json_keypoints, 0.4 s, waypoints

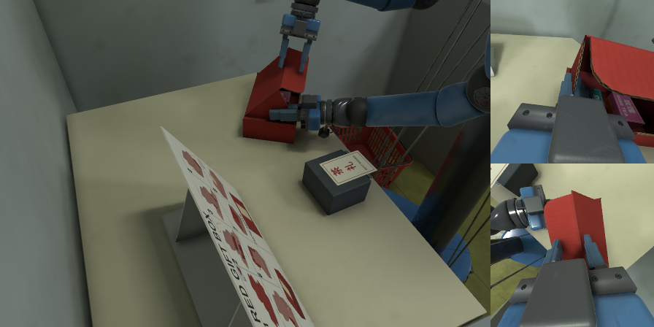R 444 12 985, 9 42 -90, 99 0 11, 45. L 470 108 893, 99 3 -14, 4 -100 2, 6. Base. Camera 378 922 1537, 14 -68 -72, -98 -21 0
{"right": {"points": [432.5, -39.1, 1092.9, 411.5, 11.6, 981.3, 476.3, 11.8, 988.2]}, "left": {"points": [351.7, 103.6, 909.8, 471.0, 94.6, 893.1, 470.0, 120.8, 892.5]}, "base": [0.0, 0.0, 0.000]}

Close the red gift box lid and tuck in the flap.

{"right": {"points": [432.0, -39.1, 1090.5, 411.2, 11.6, 978.9, 476.1, 11.6, 985.9]}, "left": {"points": [352.0, 103.4, 910.2, 471.4, 89.4, 893.7, 470.1, 125.6, 892.8]}, "base": [0.1, -0.1, 0.000]}
